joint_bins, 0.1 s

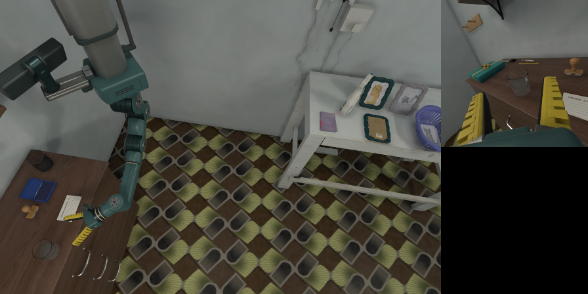R joints -49 -23 61 40 -86 -50 -83, 464 256 128, 98 -4 -17, -4 -100 0, 92. Torso joints 347. Base. Camera 84 793 1294, -30 -40 -87, -83 55 3

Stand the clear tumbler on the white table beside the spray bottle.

133 138 119 122 122 133 136 255 128 128 128 128
